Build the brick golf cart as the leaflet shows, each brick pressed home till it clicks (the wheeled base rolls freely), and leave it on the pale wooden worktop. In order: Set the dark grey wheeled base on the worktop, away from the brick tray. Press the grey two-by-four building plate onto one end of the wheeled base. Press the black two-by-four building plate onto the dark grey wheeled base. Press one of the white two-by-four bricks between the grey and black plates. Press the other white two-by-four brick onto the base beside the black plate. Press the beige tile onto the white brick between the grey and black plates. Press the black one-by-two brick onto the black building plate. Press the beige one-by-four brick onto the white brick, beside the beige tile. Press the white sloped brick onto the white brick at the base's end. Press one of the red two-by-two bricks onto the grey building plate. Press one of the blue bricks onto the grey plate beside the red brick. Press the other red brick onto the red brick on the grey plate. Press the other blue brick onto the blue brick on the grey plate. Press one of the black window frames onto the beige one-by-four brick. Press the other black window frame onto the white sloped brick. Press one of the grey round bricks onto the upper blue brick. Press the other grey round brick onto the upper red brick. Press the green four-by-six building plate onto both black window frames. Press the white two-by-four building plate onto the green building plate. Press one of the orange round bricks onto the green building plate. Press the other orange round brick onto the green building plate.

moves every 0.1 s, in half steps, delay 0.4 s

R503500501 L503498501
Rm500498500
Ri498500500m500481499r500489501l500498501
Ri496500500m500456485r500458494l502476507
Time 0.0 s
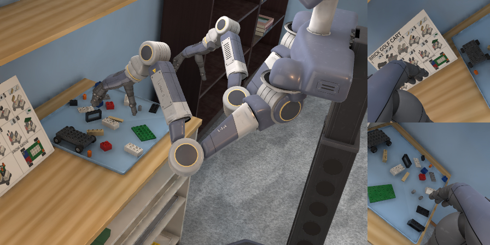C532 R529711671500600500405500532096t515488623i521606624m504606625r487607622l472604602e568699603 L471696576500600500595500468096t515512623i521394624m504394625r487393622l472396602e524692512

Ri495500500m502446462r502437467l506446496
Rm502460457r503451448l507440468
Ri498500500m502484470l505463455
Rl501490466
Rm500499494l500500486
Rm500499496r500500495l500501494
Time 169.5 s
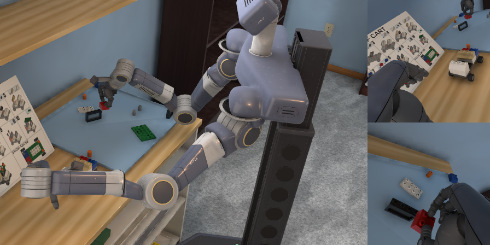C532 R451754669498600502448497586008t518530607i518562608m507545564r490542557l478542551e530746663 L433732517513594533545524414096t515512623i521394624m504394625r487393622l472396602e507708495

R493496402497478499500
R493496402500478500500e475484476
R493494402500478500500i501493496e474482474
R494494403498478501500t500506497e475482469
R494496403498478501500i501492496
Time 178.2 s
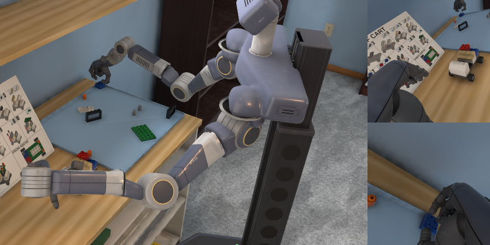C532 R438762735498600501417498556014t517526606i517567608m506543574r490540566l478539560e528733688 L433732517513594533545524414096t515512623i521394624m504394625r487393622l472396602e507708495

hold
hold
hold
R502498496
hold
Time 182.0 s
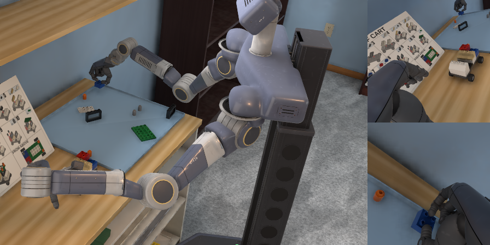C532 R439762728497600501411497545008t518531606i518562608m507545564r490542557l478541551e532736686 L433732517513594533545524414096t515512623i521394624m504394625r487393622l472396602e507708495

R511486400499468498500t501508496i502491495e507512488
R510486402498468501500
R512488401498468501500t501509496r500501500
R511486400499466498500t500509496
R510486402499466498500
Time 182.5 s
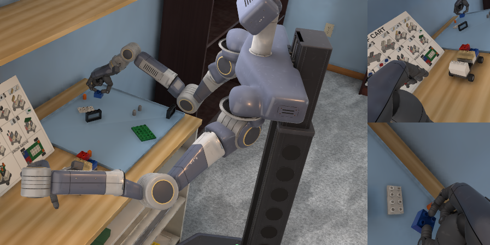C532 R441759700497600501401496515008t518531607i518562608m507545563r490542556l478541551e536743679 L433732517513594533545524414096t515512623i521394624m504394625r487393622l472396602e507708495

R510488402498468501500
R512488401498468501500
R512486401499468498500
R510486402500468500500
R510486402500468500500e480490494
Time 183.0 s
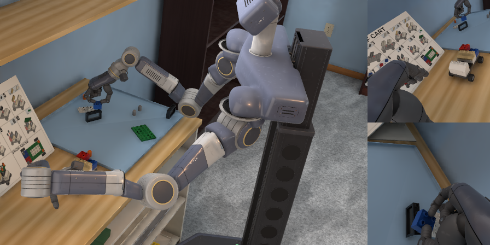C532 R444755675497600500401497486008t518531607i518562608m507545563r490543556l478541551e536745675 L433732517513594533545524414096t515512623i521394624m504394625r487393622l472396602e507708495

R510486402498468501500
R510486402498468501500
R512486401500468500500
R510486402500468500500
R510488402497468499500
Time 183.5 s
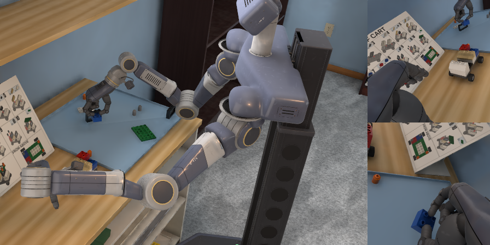C532 R447752644497600499412497453008t518531607i518562608m507545563r490543556l478541551e532745672 L433732517513594533545524414096t515512623i521394624m504394625r487393622l472396602e507708495

R511488404497470499500
R513486403500470500500
R512486401500468500500
R509498408498470501500
R510516420498474501500
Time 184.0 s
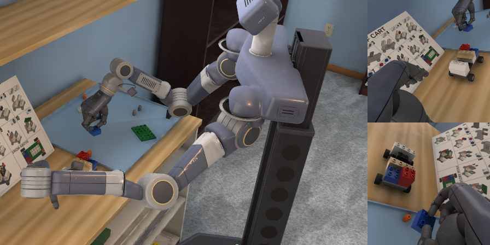C532 R449749619497600498428497431008t518531607i518562608m507545563r490543556l478541551e524741667 L433732517513594533545524414096t515512623i521394624m504394625r487393622l472396602e507708495

R509530444498480501500e490494481
R504536473498490501500
R503528493
hold
R502500503
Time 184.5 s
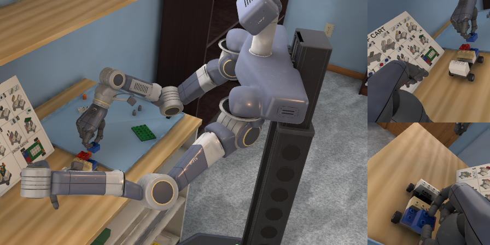C532 R451748590499600497454497412008t518531607i518562608m507545563r490543556l478541551e514735658 L433732517513594533545524414096t515512623i521394624m504394625r487393622l472396602e507708495

hold
hold
hold
hold
hold
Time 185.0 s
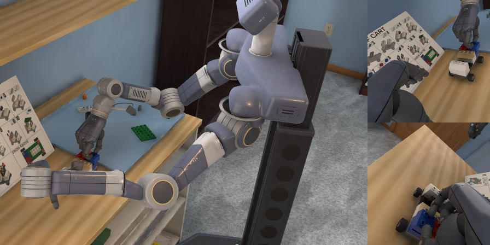C532 R452754586498600497458496410008t518531607i518562608m507545563r490543556l478541551e515736657 L433732517513594533545524414096t515512623i521394624m504394625r487393622l472396602e507708495

R503498505
hold
hold
R501500502
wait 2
R497500499503496501500
R492502498507494500500
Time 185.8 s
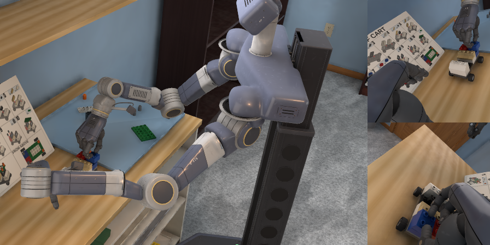C532 R452754587498600497457496410008t518531607i518562608m507545563r490543556l478541551e515736657 L433732517513594533545524414096t515512623i521394624m504394625r487393622l472396602e507708495

R493506500
R497510499
hold
hold
hold
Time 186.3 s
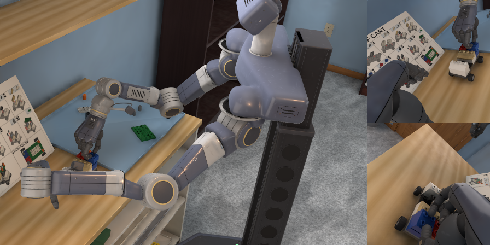C532 R451754586499600499460499409008t518531607i518562608m507545563r490543556l478541551e514735657 L433732517513594533545524414096t515512623i521394624m504394625r487393622l472396602e507708495

hold
hold
hold
R502510503t500510495i501490495
R502518503
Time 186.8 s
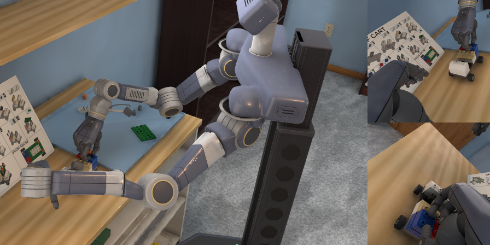C532 R450756586499600500460499408008t518531607i518562608m507545563r490543556l478541551e513735656 L433732517513594533545524414096t515512623i521394624m504394625r487393622l472396602e507708495

R502526503i502490496
R501528502
R502530503
R503528505
R503520505
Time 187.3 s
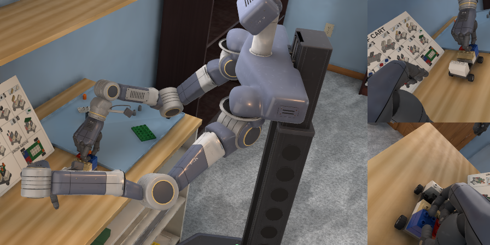C532 R450756586498600499460499408008t517531606i518562608m507545563r490543556l478541551e514735656 L433732517513594533545524414096t515512623i521394624m504394625r487393622l472396602e507708495

R503510505
R502504503
R502500503
R502498503
hold
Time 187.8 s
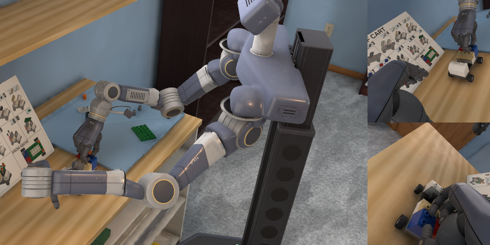C532 R450757586498600499460498408008t517531605i518563607m507545563r490543556l478541551e514736656 L433732517513594533545524414096t515512623i521394624m504394625r487393622l472396602e506708495

hold
Rt501509496i502491496
Rt501506497i501494497m500501500r500500499l500501499
hold
Rt500505498i500494498
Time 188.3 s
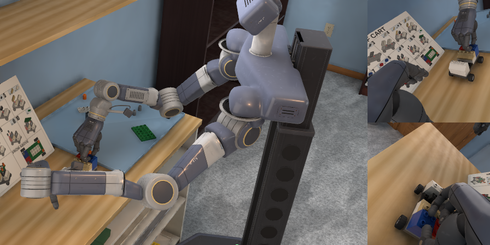C532 R450756586499600500460499408008t518531607i518562608m507545563r490543556l478541551e514735656 L433732517513594533545524414096t515512623i521394624m504394625r487393622l472396602e507708495

Rt500502499i500498499
R501498502t500499500i501500500m500499500r500500501l500499501
Rt500498500i500502500
Rt500496501i500504500
Rt500495500i500505500
Rt499491500i499510500m500499504r500499502l501499502
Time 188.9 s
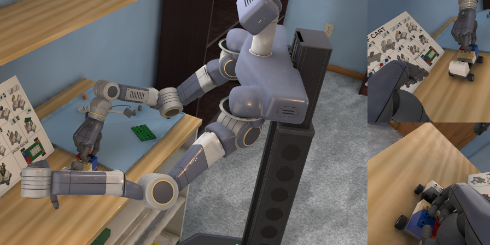C532 R450756586499600500460499408008t517531607i518562608m507545563r490543556l478542550e514735656 L433732517513594533545524414096t515512623i521394624m504394625r487393622l472396602e507708495

Rt497485504i497516505m500499506r500500504l501498503
Rt497484512i497521516m500501507r500499504l501498505
Rt500484516i498516516m500500506l500500504
Rt501491511m500500505r500500502l500500502
Rr500498504l500500502
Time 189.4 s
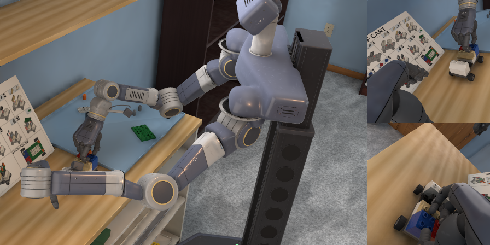C532 R450756586499600500460499408017t517524607i518569608m507544564r490543557l478541552e514735656 L433732517513594533545524414096t515512623i521394624m504394625r487393622l472396602e507708495

Rm500500502
R502492503t499499501r500499503l501500502
R502484503t500499501r500500502
R502474503t499499500
R503468508l500500501
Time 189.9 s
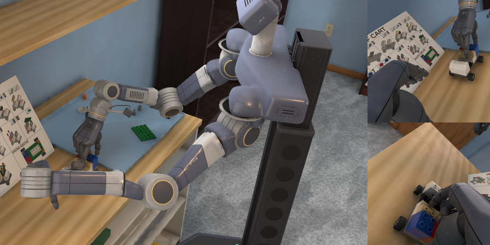C532 R450756586499600500460499408048t516504624i515591625m507544573r490541563l478539557e514735656 L433732517513594533545524414096t515512623i521394624m504394625r487393622l472396602e507708495

R498470533500504500500
R494474564500510500500
R493488584500516500500
R492500594500518500500
R491506599500516500500e527512542
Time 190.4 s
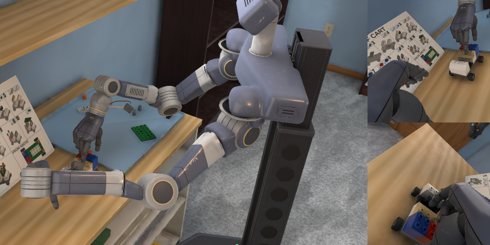C532 R450751587498600500460499408049t515503624i515590626m507544574r490540566l479539559e512734656 L433732517513594533545524414096t515512623i521394624m504394625r487393622l472396602e507708495

R491508599500516500500e526510540
R490508598500518500500
R490508598499518498500
R490508598500516500500
R493508598500516500500
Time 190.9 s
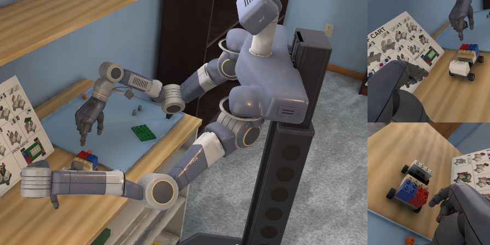C532 R448749607498600500449499414049t515503624i515590626m507544574r490540566l479539560e518736666 L433732517513594533545524414096t515512623i521394624m504394625r487393622l472396602e507708495

R493508598500518500500
R490508598500518500500
R490508598500516500500
R490508598500516500500
R491506592500516500500e506488527
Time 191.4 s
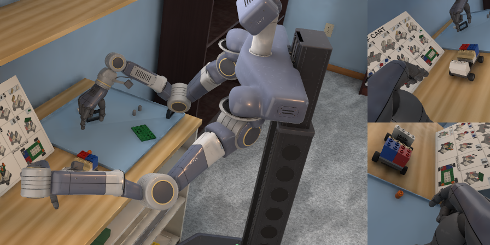C532 R444751637498600499434498425049t515503624i515590626m507544574r490540566l479539560e525739674 L433732517513594533545524414096t515512623i521394624m504394625r487393622l472396602e507708495

R491506585500516500500e503486527
R495514561500512500500
R499522534
R500516514
R502506503
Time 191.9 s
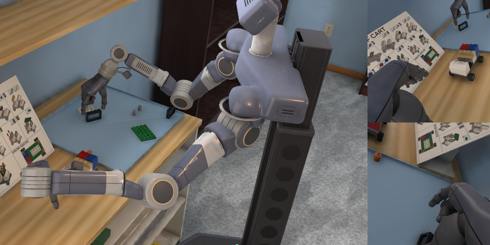C532 R441754663499600499423498436049t515503624i515590626m507544574r490540566l479539560e529738680 L433732517513594533545524414096t515512623i521394624m504394625r487393622l472396602e507708495

hold
R502498499
R502498499500502500500
hold
R502504499
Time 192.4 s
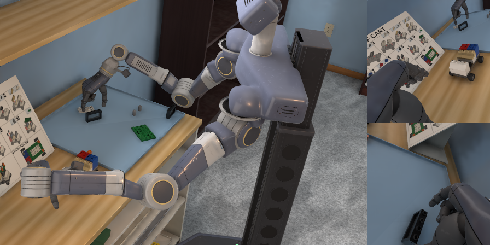C532 R440758673499600499420498441049t515503624i515590626m507544574r490540566l479539560e530737682 L433732517513594533545524414096t515512623i521394624m504394625r487393622l472396602e507708495

R502516499
R502528499502500499500
R502530499
R503524501
R503512501
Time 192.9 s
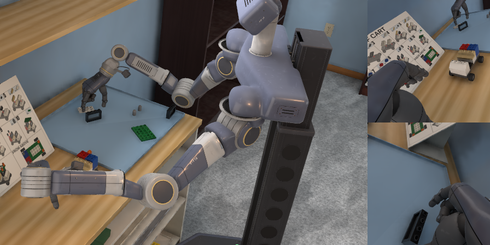C532 R440758673499600499419498441049t515503624i515590626m507544574r490540566l479539560e530738682 L433732517513594533545524414096t515512623i521394624m504394625r487393622l472396602e507708495

hold
hold
hold
hold
hold
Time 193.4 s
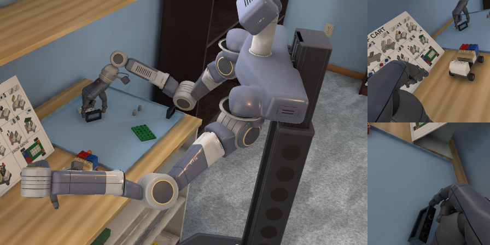C532 R440765672499600499419499441049t515503624i515590626m507544574r490540566l479539560e531740680 L433732517513594533545524414096t515512623i521394624m504394625r487393622l472396602e507708495

R502500499
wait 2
Ri500499499
Rt500504495i500496494
Rt500505493i500495493
Rt500504493i500496492
Rt500505491i500496492
Rt500504497i500499501
Rt500505501i501496503m500500499r500500499l500500499
Rt500507503i501491503m500500497r500500497l501500497
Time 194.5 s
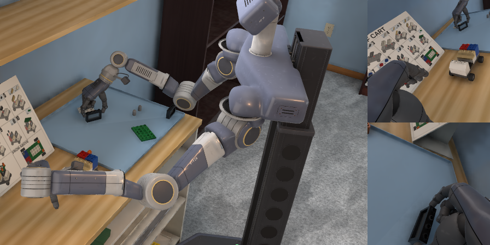C532 R440765672499600499419499441042t515507620i515585620m507544574r490540566l479539560e531740680 L433732517513594533545524414096t515512623i521394624m504394625r487393622l472396602e507708495

Rt500508502i501489500
Rt501509499i501490498m500500497r500500497l501500497
Rm500500497r500500497
Rm500500497r500500497l500500498
Rt500509499m500500497r500500497l500500498
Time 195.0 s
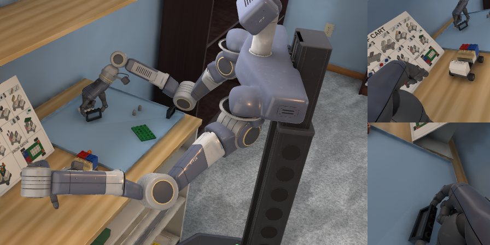C532 R440765672499600499419499441039t515510616i515584619m507544573r490540565l479539558e531740680 L433732517513594533545524414096t515512623i521394624m504394625r487393622l472396602e507708495

R500498500t500509499i501490499m500500497r500500497l500501498
R502494499t500515498i501484498m500500497l500501498
R503488498t501517497i502483497m500500497r499501498l500501498
R501478494500502500500
R502468489500506500500m500501498r500501499l500501499
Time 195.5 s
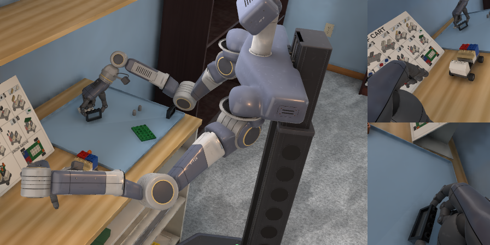C532 R440765672499600499419499441039t516510616i515584618m507544568r491540560l479539555e531740680 L433732517513594533545524414096t515512623i521394624m504394625r487393622l472396602e507708495

R504466462501514502500i501483497r500501499l500501499
R506472429503524501500
R507476409504530502500
R507478402502532503500r500501499
R509480401501534502500
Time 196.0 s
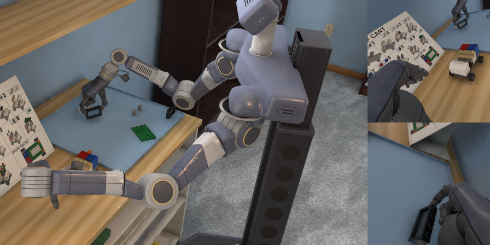C532 R440760671499600499418499443038t515511616i516583618m507544564r490541557l478541552e531739680 L433732517513594533545524414096t515512623i521394624m504394625r487393622l472396602e507708495

R507480402503534501500
R506478400504534502500e471494466
R506478400502534503500e463488465
R507478402503534501500
R507480402503536501500
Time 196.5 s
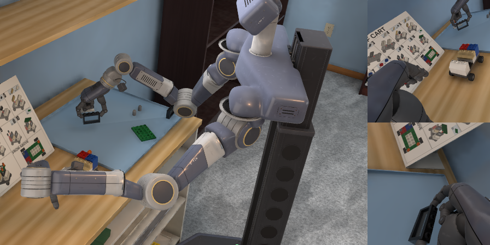C532 R442754647498600502405499468039t515511616i515583618m507545563r490542556l478542551e531744671 L433732517513594533545524414096t515512623i521394624m504394625r487393622l472396602e507708495

R506480400504536502500
R506480400503534501500
R507478402503534501500
R507478402503534501500
R507484405503532501500
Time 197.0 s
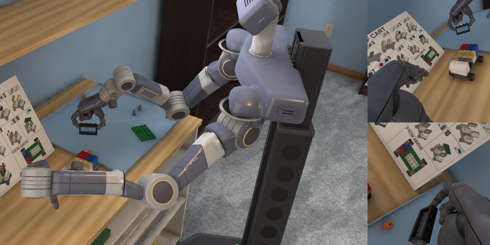C532 R443748619498600507400498501039t515511616i515583618m507545563r490542556l478542551e520740659 L433732517513594533545524414096t515512623i521394624m504394625r487393622l472396602e507708495

R507494412503530501500
R505510442500522500500
R504524473500510500500e499490477
R501520494
R501508502
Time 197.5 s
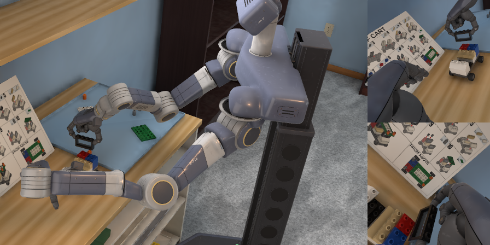C532 R444743591500599511406497533039t515511616i515583618m507545563r490542556l478542551e508729636 L433732517513594533545524414096t515512623i521394624m504394625r487393622l472396602e507708495

hold
R503498501
hold
hold
hold
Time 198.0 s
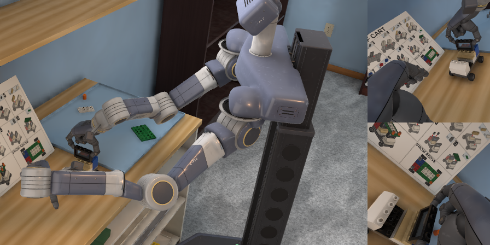C532 R445747582502599512410497542038t515511616i515583618m507545563r490542556l478542551e507725628 L433732517513594533545524414096t515512623i521394624m504394625r487393622l472396602e507708495

hold
hold
R502498503
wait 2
R502502503499500503500
R502506503
R501508502
R501510502
hold
